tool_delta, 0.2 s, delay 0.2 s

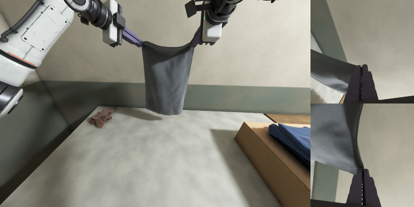R 173 14 539, -2 47 88, 4 -88 47, 3. L -75 14 560, 53 42 74, 4 -88 47, 3. Base. Head 6 32. Camera 1359, 0 52 85, 100 0 0

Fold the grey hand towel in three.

R500500500500500500499 L500500500500500500497 B500500500 E500501
